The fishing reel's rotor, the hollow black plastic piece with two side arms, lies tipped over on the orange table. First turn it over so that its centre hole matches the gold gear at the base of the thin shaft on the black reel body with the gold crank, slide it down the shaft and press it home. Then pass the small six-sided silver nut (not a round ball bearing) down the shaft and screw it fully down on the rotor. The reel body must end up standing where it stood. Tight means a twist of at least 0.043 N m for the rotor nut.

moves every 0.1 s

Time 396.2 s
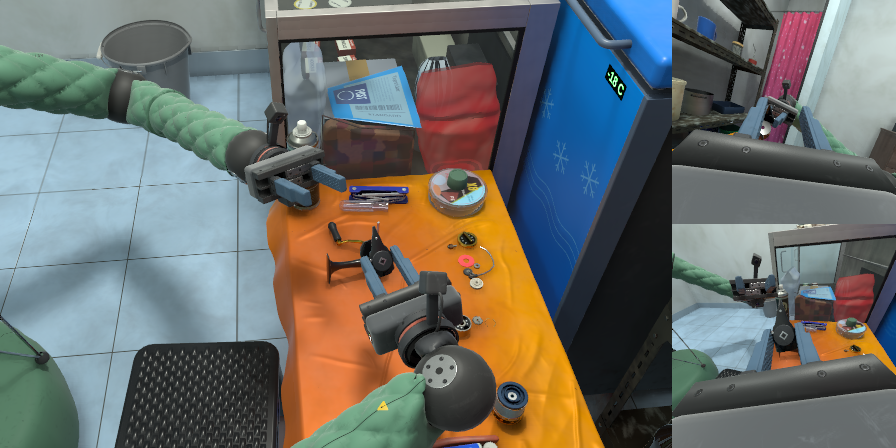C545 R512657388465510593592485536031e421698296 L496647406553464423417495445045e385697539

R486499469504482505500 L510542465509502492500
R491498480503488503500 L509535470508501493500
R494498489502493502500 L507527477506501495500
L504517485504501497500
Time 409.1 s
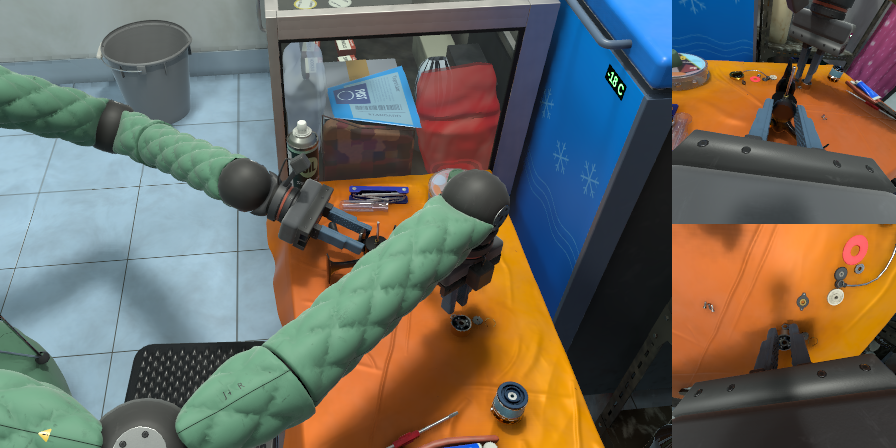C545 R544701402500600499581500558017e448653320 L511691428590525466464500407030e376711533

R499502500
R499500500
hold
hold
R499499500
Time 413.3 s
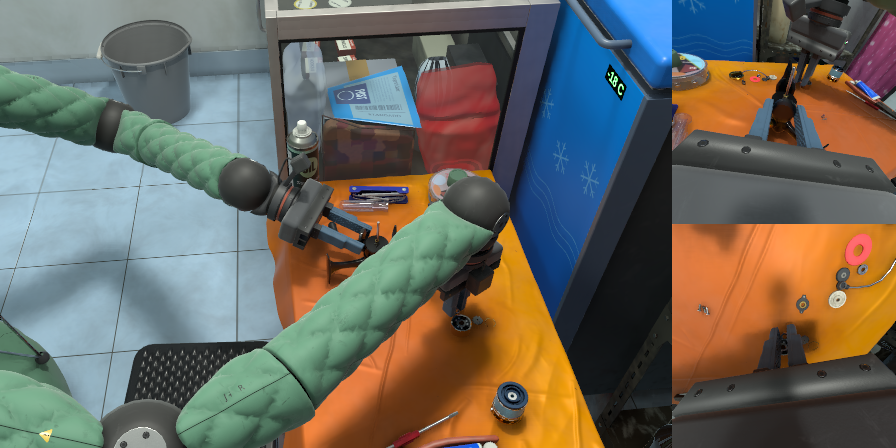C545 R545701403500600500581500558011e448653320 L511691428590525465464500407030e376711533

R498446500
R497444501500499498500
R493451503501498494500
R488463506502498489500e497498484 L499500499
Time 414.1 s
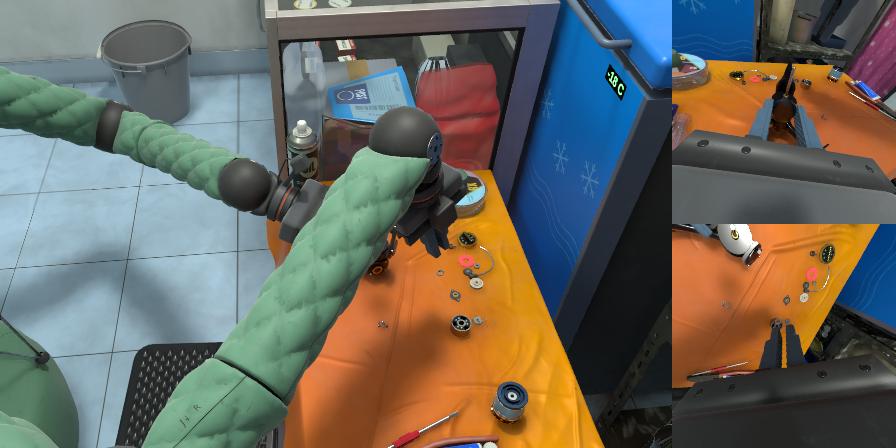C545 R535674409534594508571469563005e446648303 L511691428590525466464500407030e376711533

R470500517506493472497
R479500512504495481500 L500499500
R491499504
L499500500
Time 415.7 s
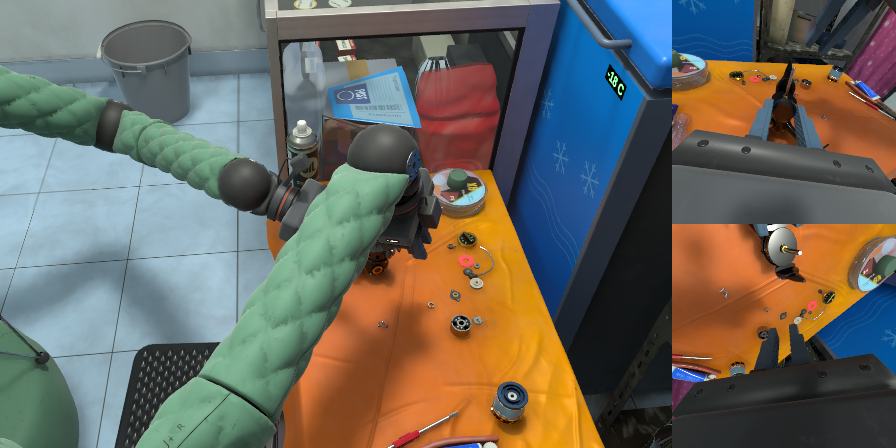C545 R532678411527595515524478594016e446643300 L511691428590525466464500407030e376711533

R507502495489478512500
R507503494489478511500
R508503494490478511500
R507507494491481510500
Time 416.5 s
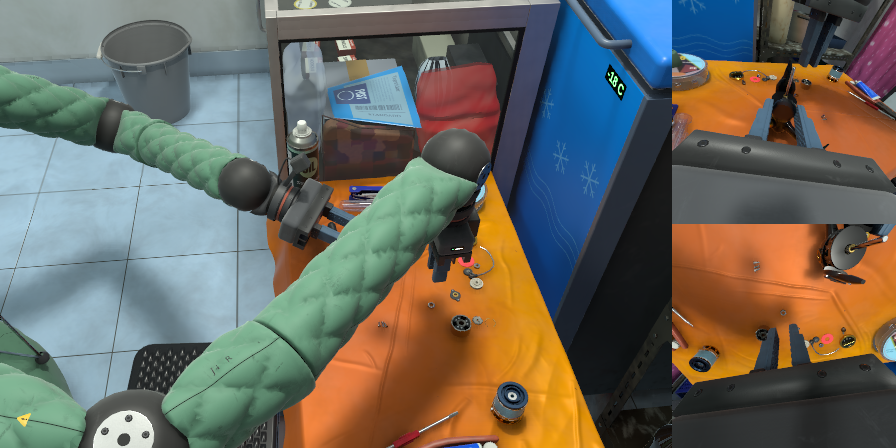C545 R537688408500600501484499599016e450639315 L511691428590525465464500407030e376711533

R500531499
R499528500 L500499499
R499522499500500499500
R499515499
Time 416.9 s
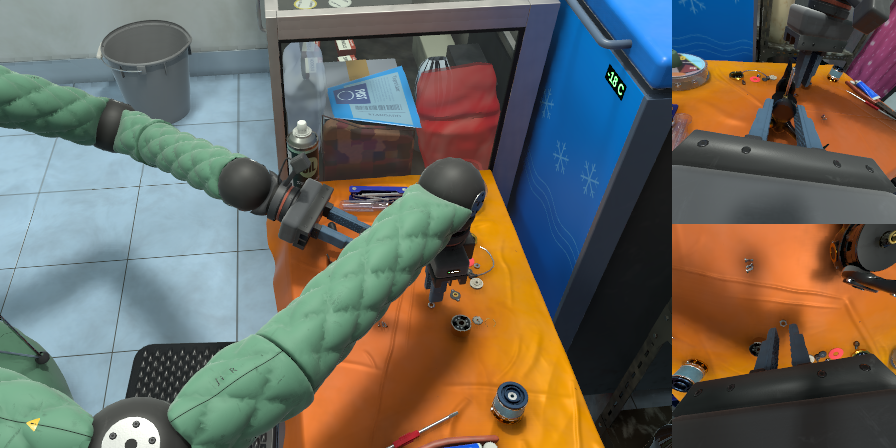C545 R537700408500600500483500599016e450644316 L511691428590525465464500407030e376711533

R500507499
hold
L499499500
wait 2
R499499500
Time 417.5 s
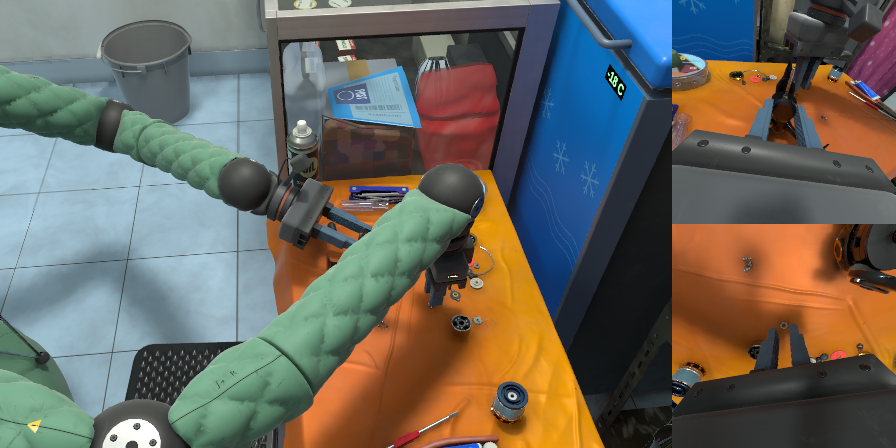C545 R537701408500600500483500599016e449645316 L511691428590525465464500407030e376711533

R499501499500499500500
R499503499
R500504499 L500500499
R499504500e499511508
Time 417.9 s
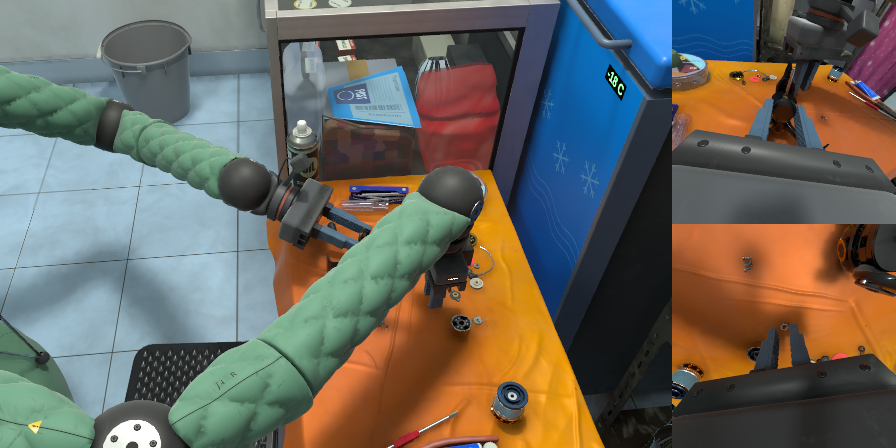C545 R537703408500600500483500598016e449646316 L511691428590525466464500407030e376711533

R499503500e499509507 L500499499
R499504499
R500503499
R499504499
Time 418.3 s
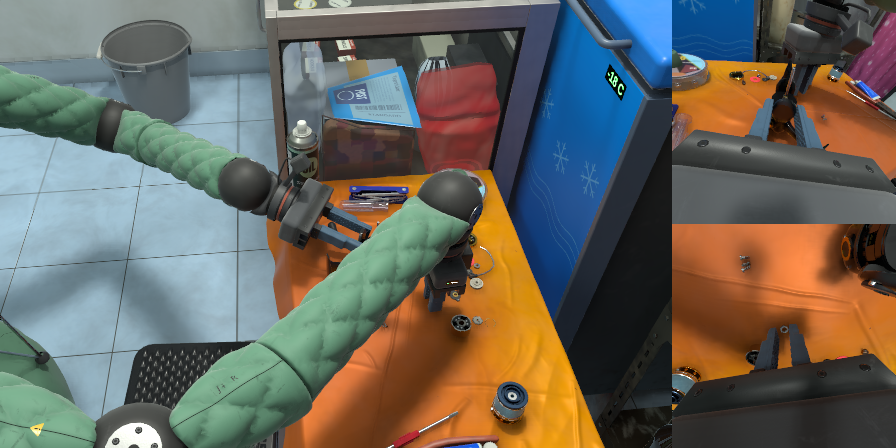C545 R537705408500600500483500598016e449648316 L511691428590525466464500407030e376711533

R499503500
R499503500
R499502500
R499501499
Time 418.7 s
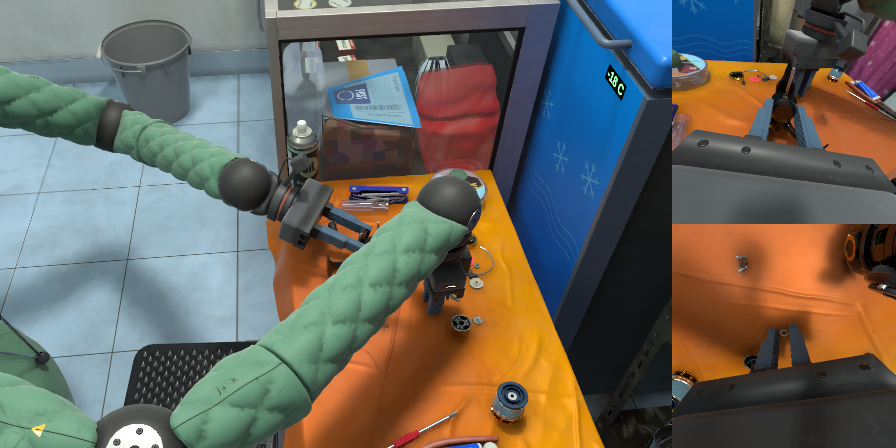C545 R537707408500600500483500598016e449649317 L511691428590525466464500407030e376711533

R500500499
hold
R499498499
hold
hold
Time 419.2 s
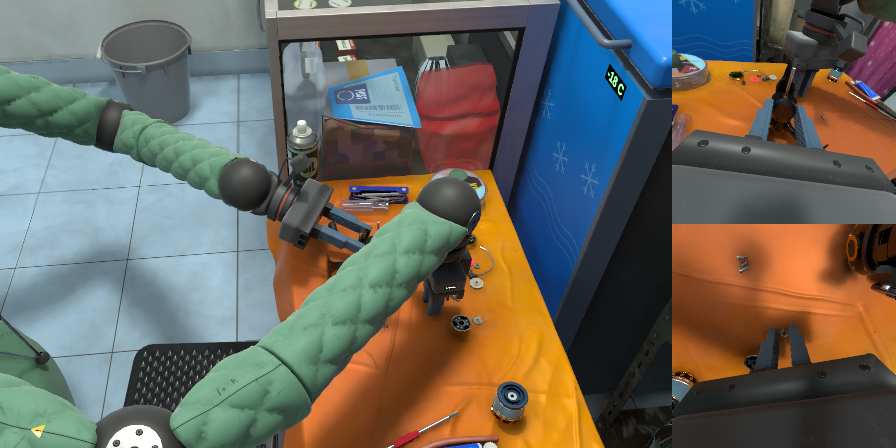C545 R537707407500600500483500598016e449649316 L511691428590525466464500407030e376711533

hold
hold
hold
R500499500
hold
R499498500
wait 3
R500498499500500500494
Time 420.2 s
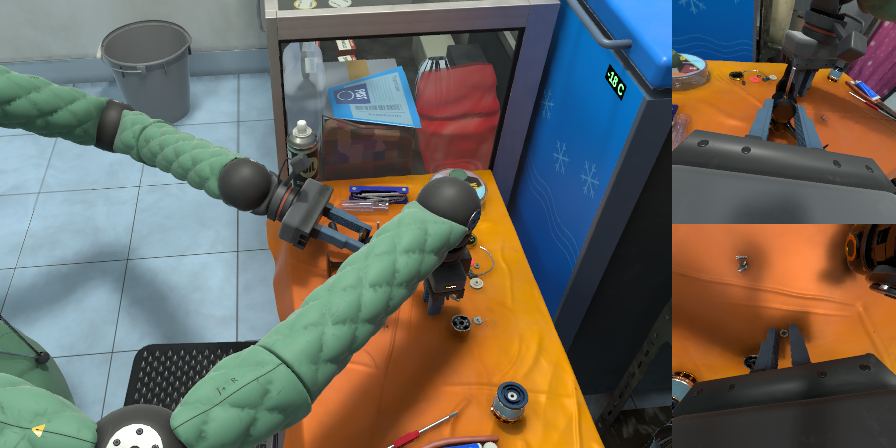C545 R537707408500600500483500598016e449649317 L511691428590525466464500407030e376711533

hold
R499499500500500500494
R499499500500500500497 L499500500
hold
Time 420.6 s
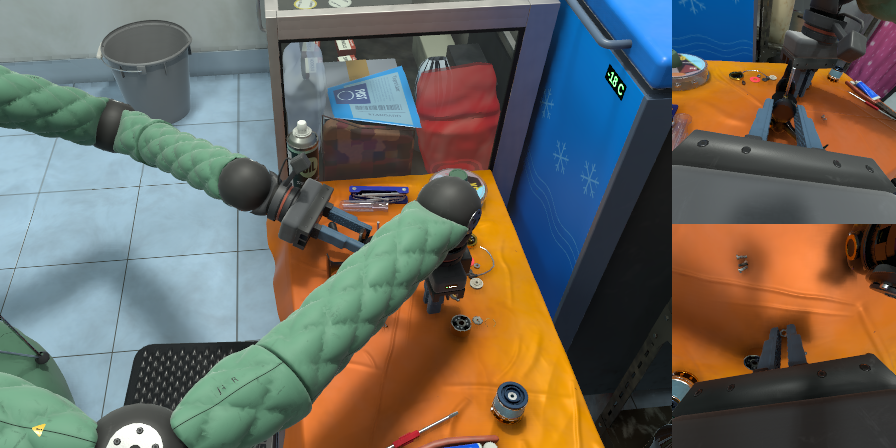C545 R537707408500600500483500598011e449649317 L511691428590525465464500407030e376711533

R499498499500500500497 L499499500
R499498500500500500497
R500498500500500500497
R500496500501500500497
R499492499501500500497
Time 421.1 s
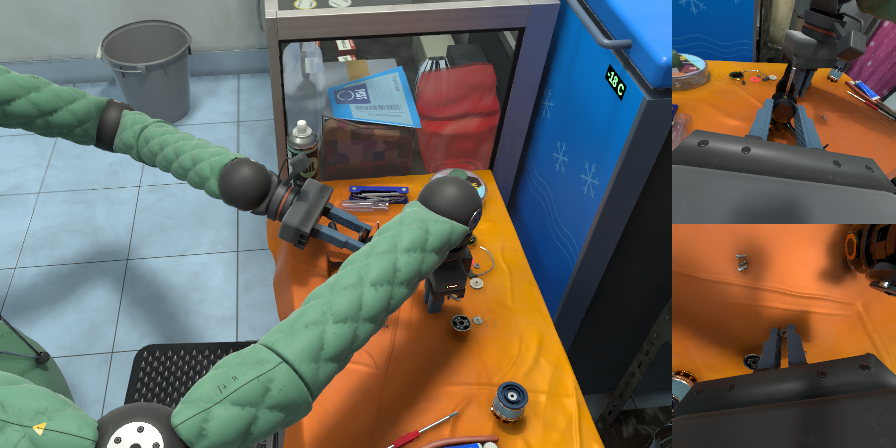C545 R537707408500600500483500598010e449649317 L511691428590525465464500407030e376711533

R499482499500500500497
R499469500500500500497
R499456500500500500497
R499445499500500499497
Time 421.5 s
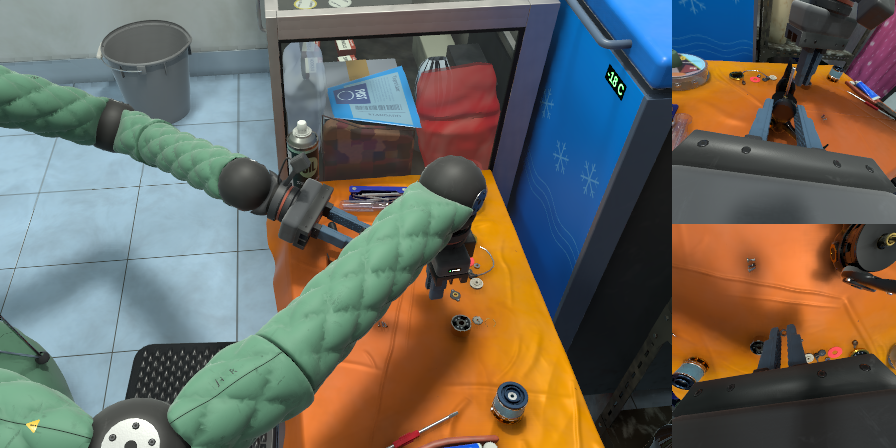C545 R537695408500600500483500598010e450643316 L511691428590525465464500407030e376711533

R496443502501500498497
R492447506503499496497
R485460511505498493500
R478470517507497489500
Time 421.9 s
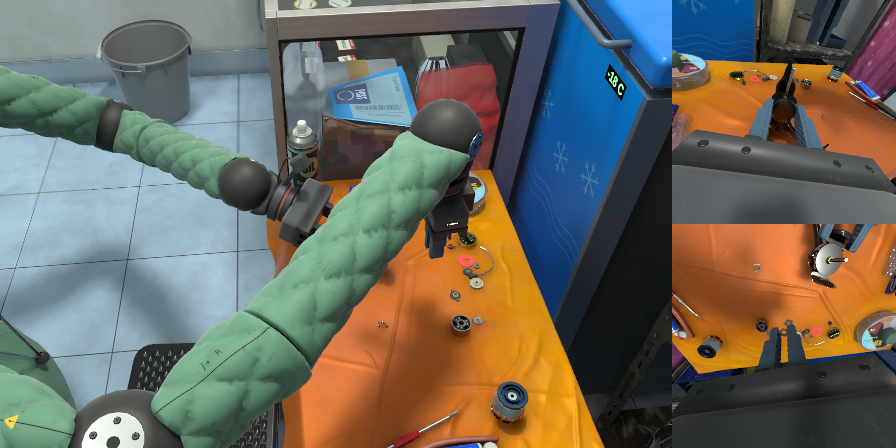C545 R534674410506600504481497598010e450634311 L511691428590525465464500407030e376711533

R473482521507495489500
R471491523505491493500 L500500499
R473498523500487500500
R476502522494484507500e505503525
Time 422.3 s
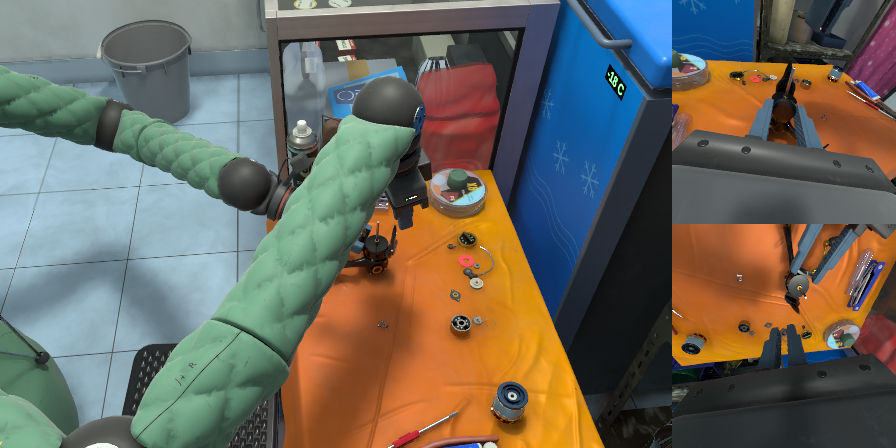C545 R521670421513599511466495594010e450635310 L511691428590525466464500407030e376711533

R480505518491483510497e507500533
R484509513491486509497e506501531 L500499500
R488510509493490507500
R494511504497495504500 L499500499
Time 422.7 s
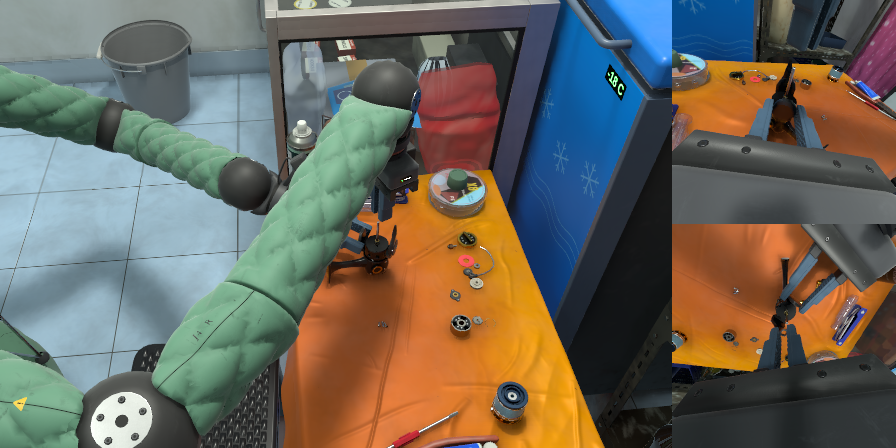C545 R516674426501600501450500587010e451634317 L511691428590525465464500407030e376710533

R497509500499498502500
R499506500 L500499498
R499501500
L499499499
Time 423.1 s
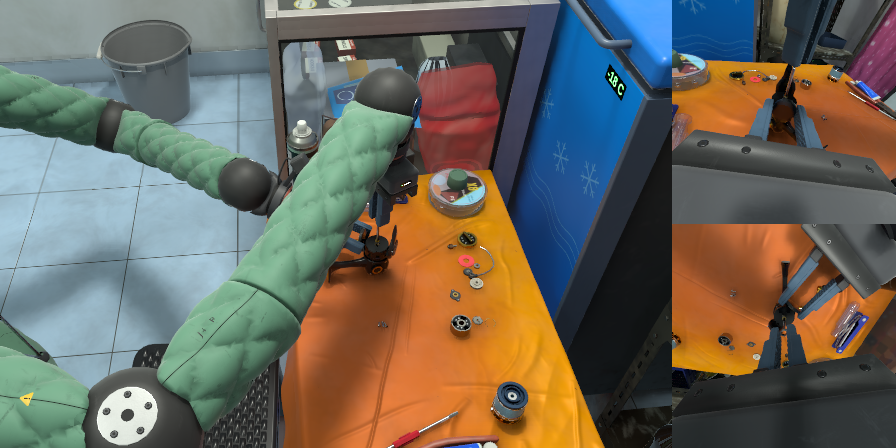C545 R515677427499600500449500586010e451635319 L511691428590525466464500407030e376711533

R499499499
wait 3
R499499500
R500500500500499499500
R500503500
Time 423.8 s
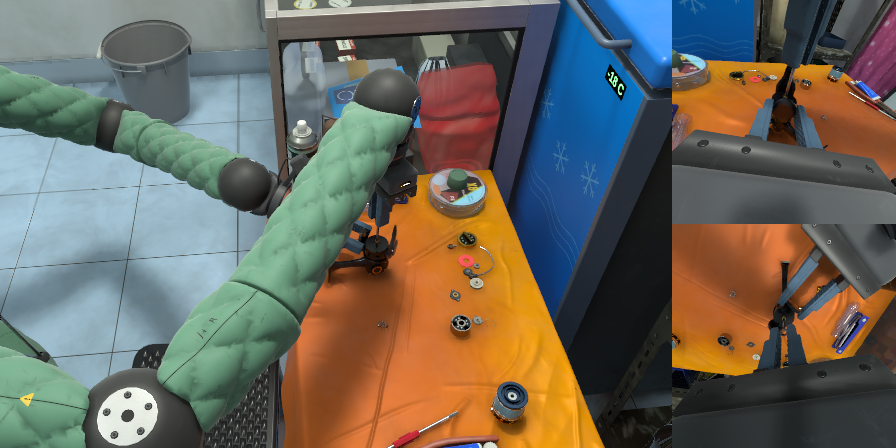C545 R515677427500600500448500586010e451636319 L511691428590525466464500407030e376711533

R499506500
R499509500
R500511499
R500513499
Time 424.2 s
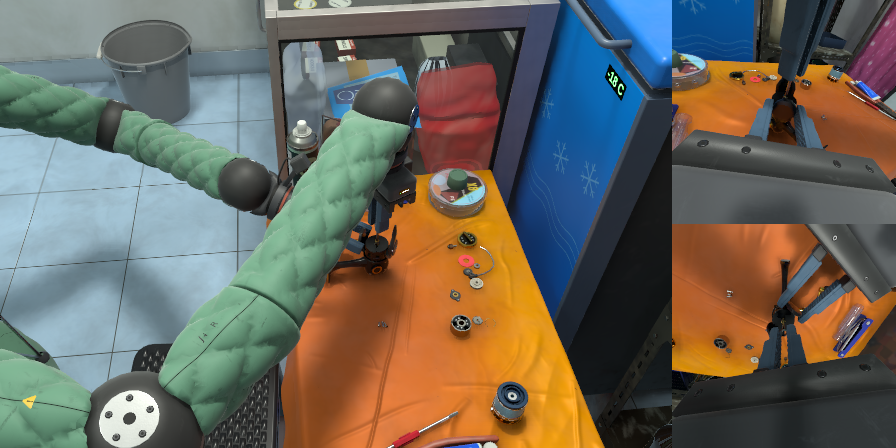C545 R515681427500600500448500586010e451637319 L511691428590525466464500407030e376711533

R500513499
R499511499
R499507499
R499504499
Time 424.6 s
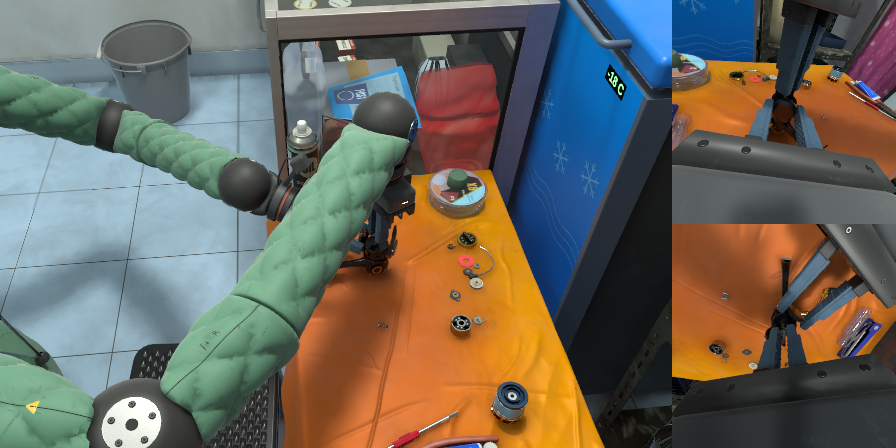C545 R515687427500600500448500586010e451640318 L511691428590525466464500407030e376711533

R499501500
hold
hold
hold
R500499499
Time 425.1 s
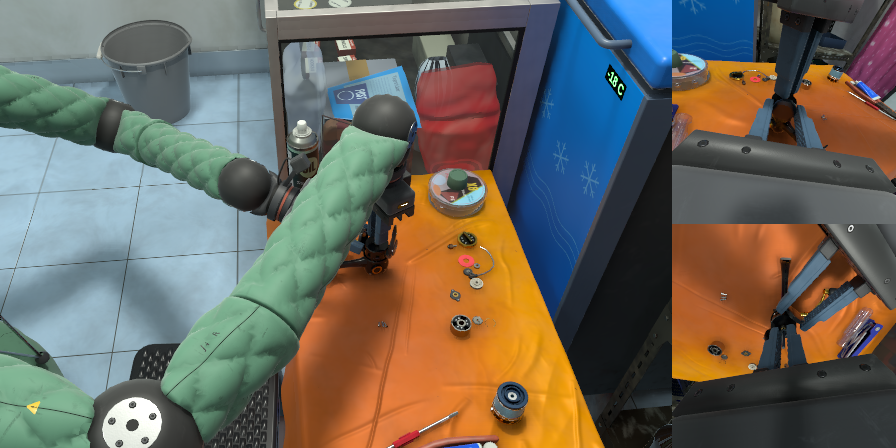C545 R515687427500600500448500586010e451640318 L511691428590525466464500407030e376711533

R500500499
R499501499
R499501499
R499501499
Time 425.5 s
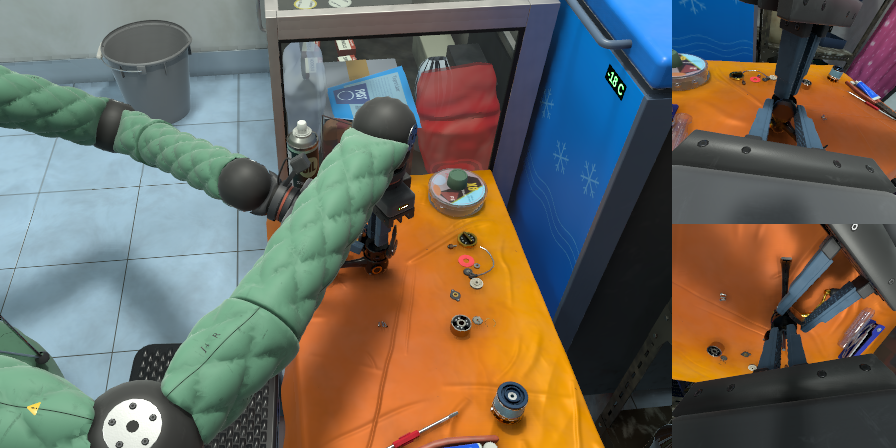C545 R515688427500600500448500586010e451641318 L511691428590525466464500407030e376711533

hold
R500500499
R500500499
hold
R499498499
hold
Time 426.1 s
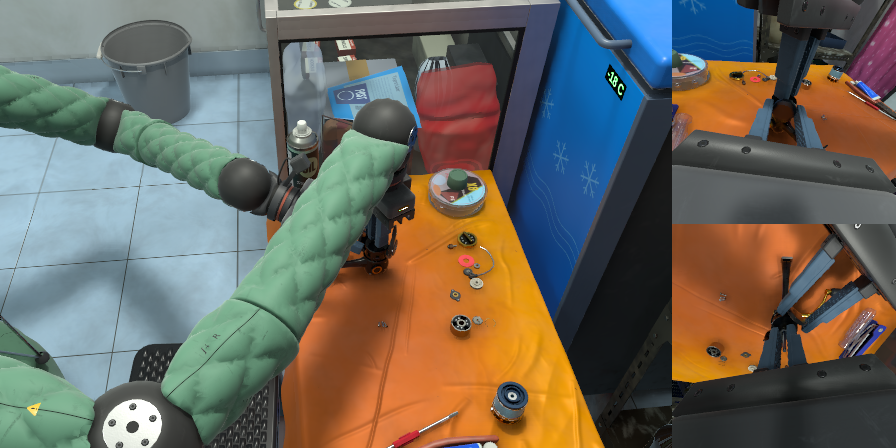C545 R515689426500600500448500586010e451641318 L511691428590525466464500407030e376711533

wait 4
R499499500
hold
R499500501
hold
R499500500
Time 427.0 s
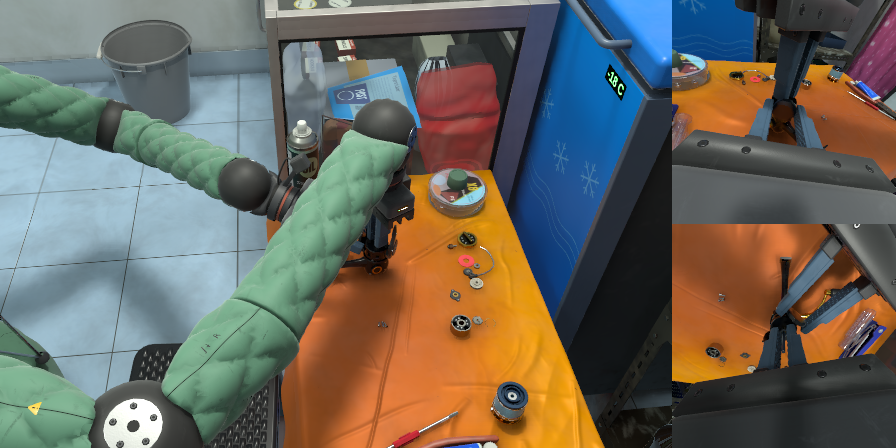C545 R515689427500600500448500586010e451641319 L511691428590525466464500407030e376711533

hold
R500500500
R500500500
R499500500
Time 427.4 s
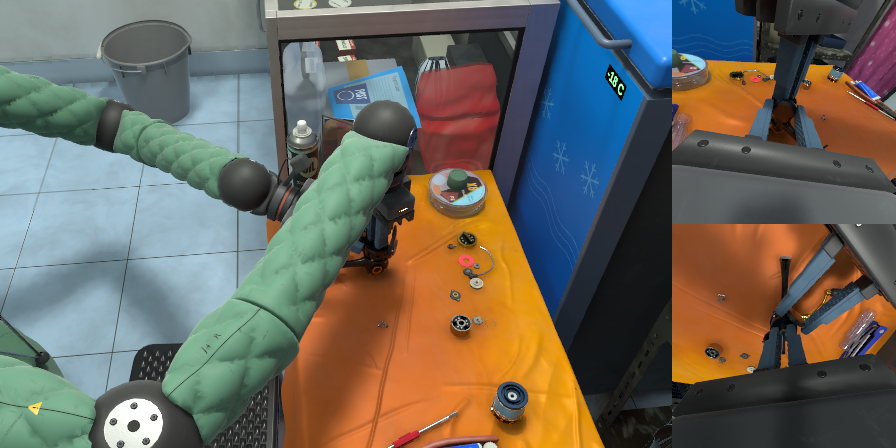C545 R515690427500600500448500586010e451641319 L511691428590525466465500407030e376711533

hold
hold
R499499500501524500500
R499499499501547500500
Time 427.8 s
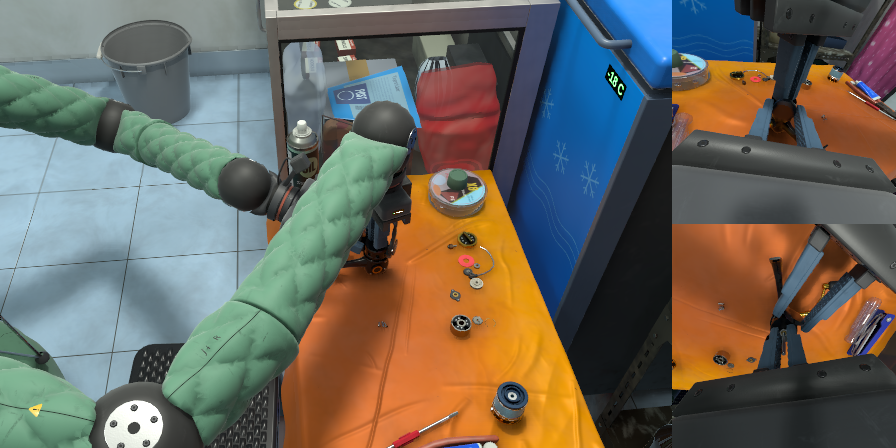C545 R515690427500600500469500595010e450642319 L511691428591525466465500406030e376711533

R499499499500556500500
R499499500500557500500 L500499499
R499499500501557500500
R499499500501557500500e498515506
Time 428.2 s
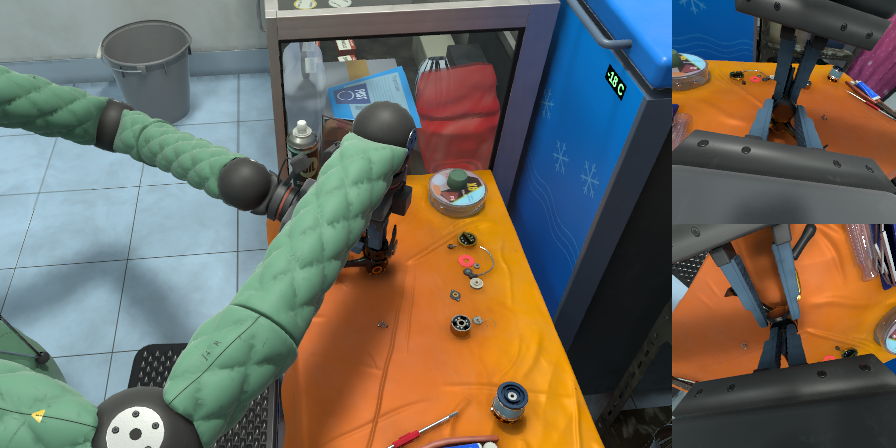C545 R515690427500600500549500587010e450645319 L511691428590525466464500407030e376711533

R499499500501557500500 L500500499
R499499500500558500500
R499499500500558500500 L499499499
R499499500501557500500e497516506
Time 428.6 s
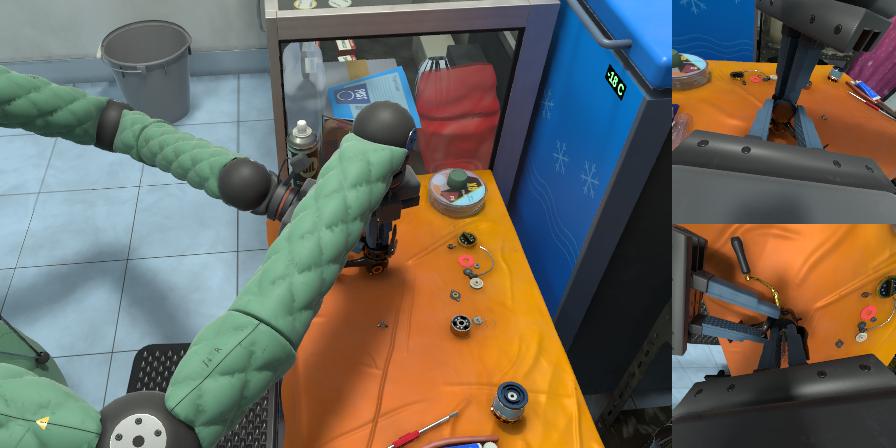C545 R515690427500600499598500522010e449649320 L511691428591525466465500406030e376711533

R499499500501558500500
R499499499501558500500
R500499500500557500500
R500499500500557500500e497516510
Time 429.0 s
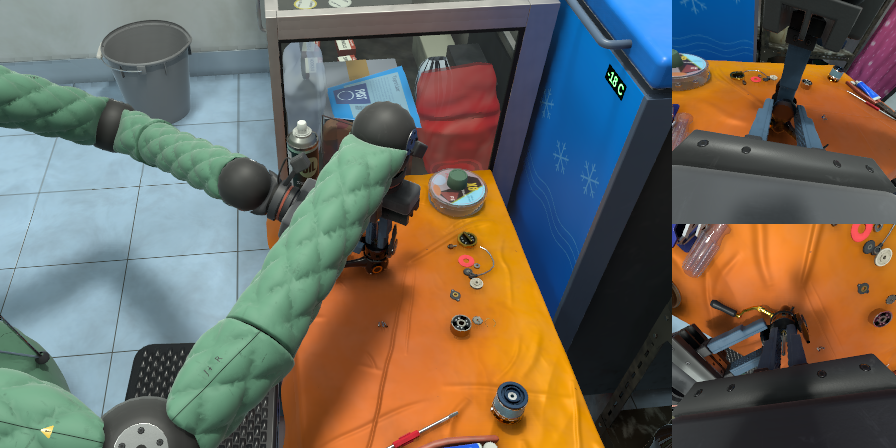C545 R515690427500600500581500442010e448654321 L511691428591525466465500406030e376711533

R500499500500558500500
R500499499501557500500
R500499499500557500500
R500499499500557500500e496518512
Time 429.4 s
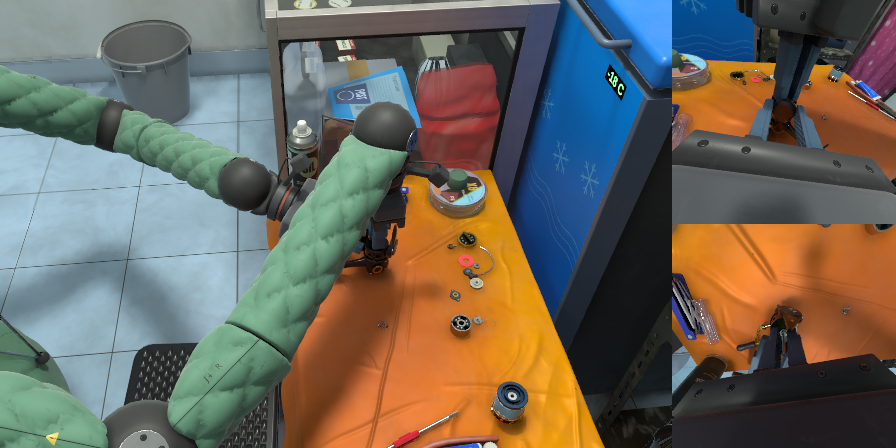C545 R515690427500600500501500400010e447662325 L511691428591525466465500406030e376711533

R500499500500558499500
R500499499500554499500
R500499499500534500500
R500499499500512500500
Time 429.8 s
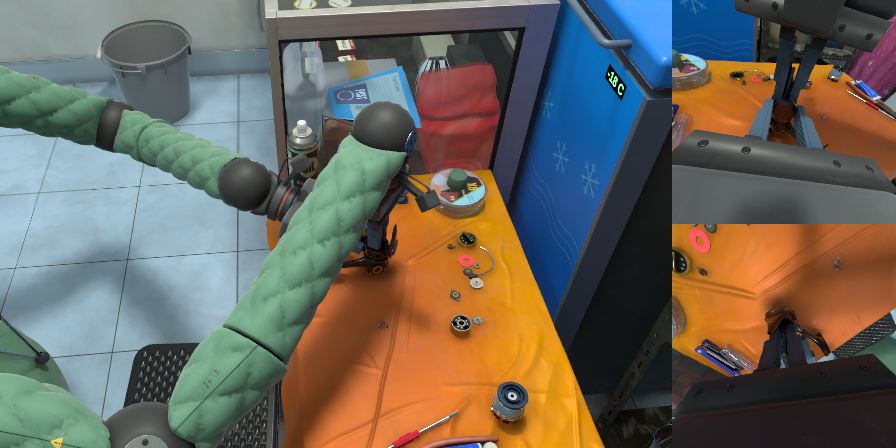C545 R515690427500600500452500412010e445665326 L511691428590525466465500407030e376710533

hold
hold
R499500499500499500510
R499499499500495500504e503491498
R499497499500476500500e509468489
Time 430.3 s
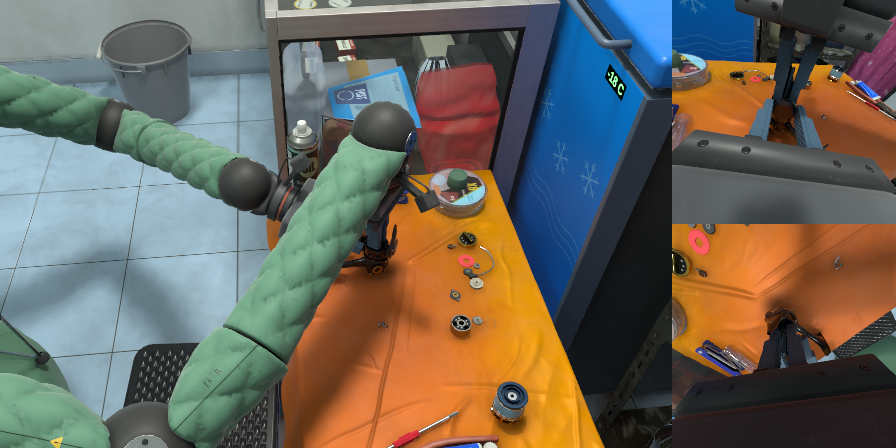C545 R515690427500600500454500411018e446664326 L511691428590525466464500407030e376711533

R500495499500456500500e509464488
R500490498500445500500
R499490500501443500500
R500490500501444500500
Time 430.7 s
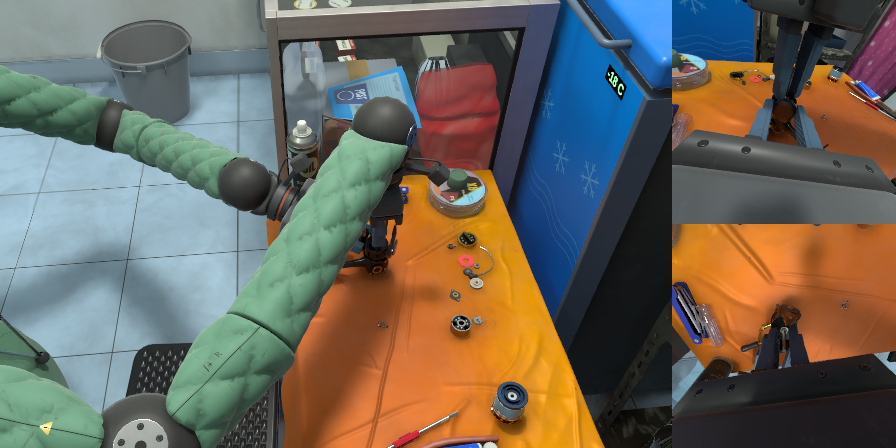C545 R515688427500600500525500403014e449651321 L511691428590525466464500407030e376711533

R499492499500444500500
R499494499500442500500
R499496499500443500500
R500497499500442500500
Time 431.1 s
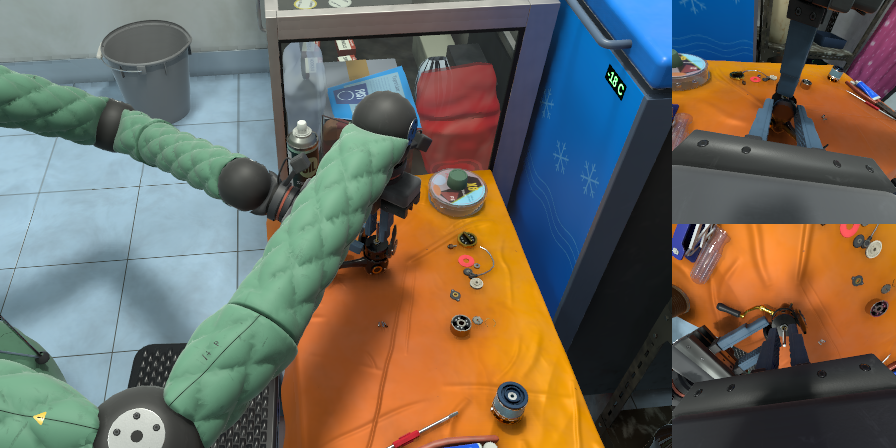C545 R515686427500600500588500453014e450645320 L511691428590525466464500407030e376710533

R499498499500443500500
R500498499501443500500
R499498500501444500500e501499503
R499498500500444500500
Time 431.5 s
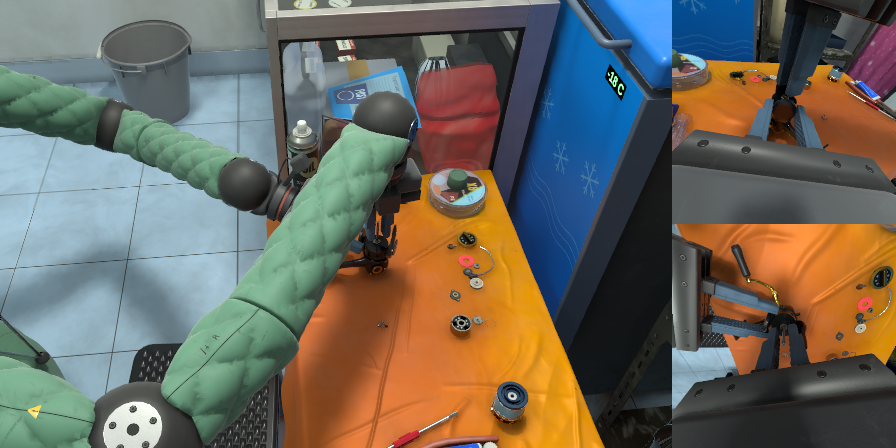C545 R515686427500600500594500535014e451642319 L511691428590525466464500407030e376711533

R499499500500444500500
R500500499500442500500
R500502499500442500500
R499505499500443500500
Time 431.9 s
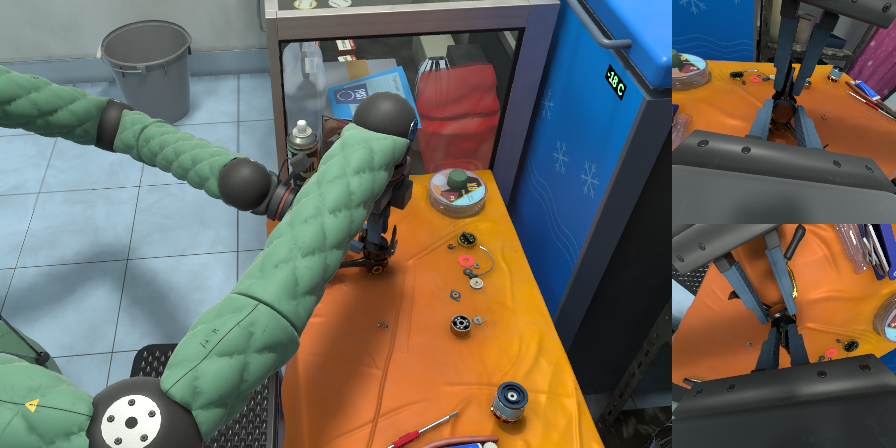C545 R515687427500600500538500593014e451639318 L511691428590525466464500407030e376711533

R499507499500442500500
R499506499500443500500
R499504499500447500500
R500502499500466500500
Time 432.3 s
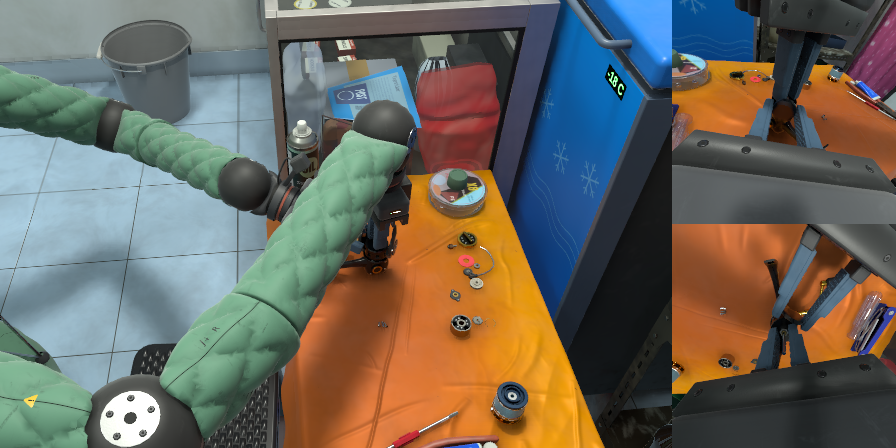C545 R515690427500600500458500591014e451637318 L511691428590525466464500407030e376711533

R500501500500487500495
R499501500
R499499499501500500495
R499499499501501500497
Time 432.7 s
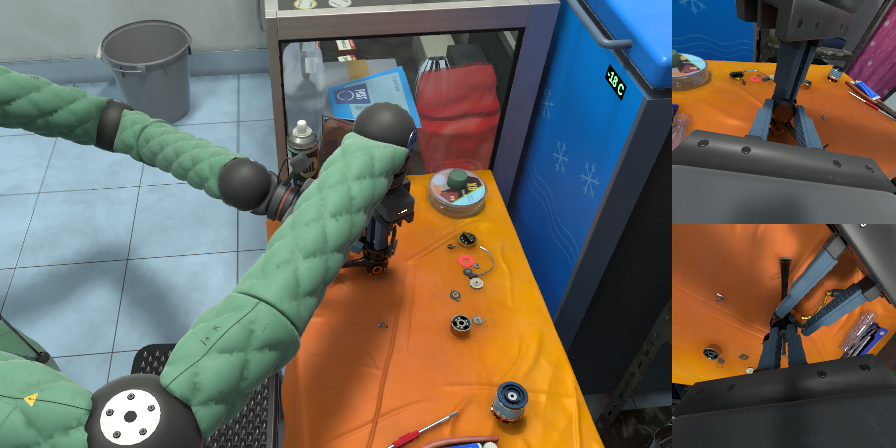C545 R515691427500600501448499585011e451638318 L511691428590525466464500407030e376711533

hold
R499499499500500500497
R499499499500504500497
R499499499500523500497
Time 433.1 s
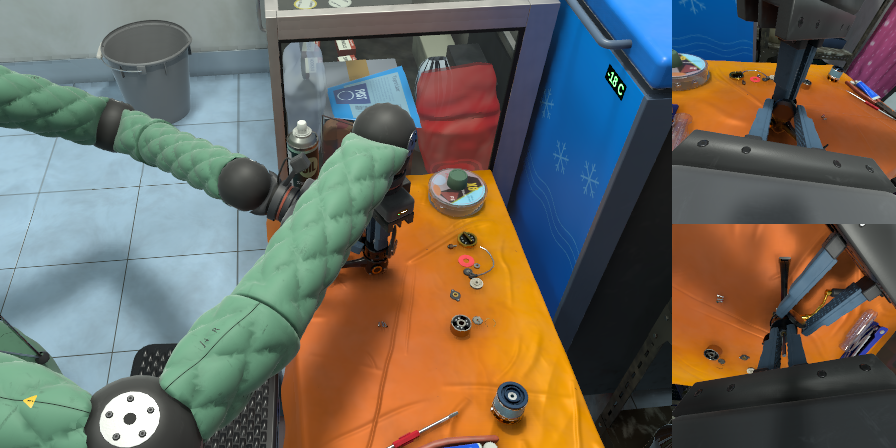C545 R515691427500600500450500586010e451638318 L511691428590525465464500407030e376711533

R499499500500544500497e499510505
R499499500500555500497
R499499500500557500497
R499499499500558500497
